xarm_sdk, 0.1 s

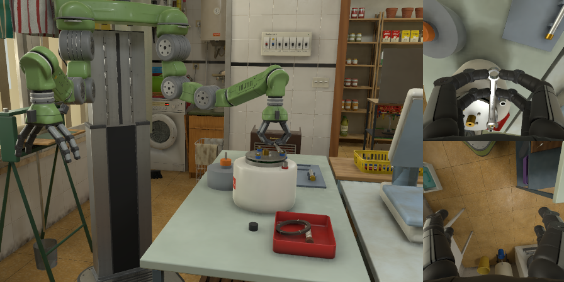R 506 -375 229, 0 0 -100, 76 66 0, 126, tips 19 -85 140, 18 85 140, -18 85 140, -18 -85 140. L 518 412 181, 5 -2 -100, 44 90 0, 13, tips 19 15 130, 18 -14 130, -18 -12 130, -18 11 130. Base. Camera 1631 -488 503, -85 48 -21, 49 87 1
right.set_servo_cartesian([505.7, -375.4, 228.6, 179.9, -0.1, 130.9])
right.set_gripper_position(850)
right.move_thumb(18.6, -85.2, 139.8)
right.move_index(18.4, 84.8, 139.8)
right.move_middle(-18.4, 85.1, 139.8)
right.move_ring(-18.4, -85.2, 139.7)
left.set_servo_cartesian([518.0, 412.5, 181.3, 179.9, 2.9, 153.6])
left.set_gripper_position(89)
left.move_thumb(18.8, 14.8, 129.8)
left.move_index(18.4, -14.5, 130.1)
left.move_middle(-18.4, -11.6, 130.2)
left.move_ring(-18.4, 10.8, 130.3)
base.move(0.0, 0.0, 0.0)

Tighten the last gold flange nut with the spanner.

right.set_servo_cartesian([506.0, -375.3, 228.6, 179.9, -0.1, 130.9])
right.move_thumb(18.6, -84.7, 139.8)
right.move_index(18.4, 85.0, 139.9)
right.move_middle(-18.4, 84.9, 139.8)
right.move_ring(-18.4, -84.8, 140.2)
left.set_servo_cartesian([531.4, 433.8, 182.6, 179.6, 2.9, 143.0])
left.set_gripper_position(0)
left.move_thumb(18.2, 4.0, 123.5)
left.move_index(21.4, 5.7, 116.1)
left.move_middle(-15.4, 5.4, 119.2)
left.move_ring(-15.4, -7.1, 118.4)
